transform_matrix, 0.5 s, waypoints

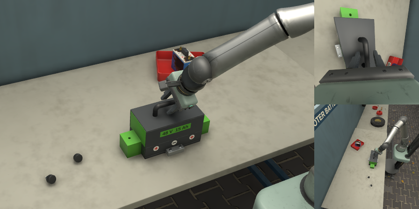R 472 313 990, 49 15 -86, 87 1 49, 40. Camera -519 916 1918, 68 -39 -63, -45 -89 6
matrix: -0.080 0.870 0.486 0.472 0.989 0.009 0.147 0.313 0.123 0.492 -0.862 0.990; gripper: 0.040

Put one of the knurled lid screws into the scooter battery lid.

matrix: -0.077 0.870 0.487 0.459 0.990 0.009 0.141 0.316 0.118 0.493 -0.862 1.012
